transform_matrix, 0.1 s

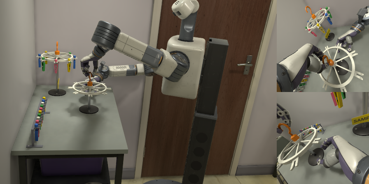R 567 -67 72, -43 80 -42, 88 47 -1, 43, tips 15 17 124, 23 75 125, 7 76 126, -10 40 66, -21 39 60. L 539 30 218, 0 0 -100, -95 32 0, 18, tips 20 -30 124, 20 -64 125, 4 -62 125, -10 -41 66, -22 -39 59. Base. Camera -22 1523 748, 17 -92 -36, -97 -22 10
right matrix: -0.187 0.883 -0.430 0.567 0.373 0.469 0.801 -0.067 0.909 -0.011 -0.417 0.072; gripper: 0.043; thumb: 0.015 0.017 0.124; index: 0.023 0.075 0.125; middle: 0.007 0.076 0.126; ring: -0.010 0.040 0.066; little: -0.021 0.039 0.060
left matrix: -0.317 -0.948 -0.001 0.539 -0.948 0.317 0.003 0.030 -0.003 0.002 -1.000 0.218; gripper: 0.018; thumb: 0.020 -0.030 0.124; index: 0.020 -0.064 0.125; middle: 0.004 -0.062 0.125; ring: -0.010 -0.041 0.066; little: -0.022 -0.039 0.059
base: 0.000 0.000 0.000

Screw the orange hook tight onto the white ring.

right matrix: -0.187 0.883 -0.430 0.567 0.372 0.469 0.801 -0.068 0.909 -0.010 -0.416 0.072; index: 0.023 0.076 0.125; middle: 0.007 0.077 0.125
left matrix: -0.522 -0.853 0.000 0.538 -0.853 0.522 0.003 0.028 -0.003 0.002 -1.000 0.218; gripper: 0.004; thumb: 0.007 -0.035 0.124; index: 0.021 -0.060 0.125; middle: 0.004 -0.063 0.125; little: -0.021 -0.039 0.059
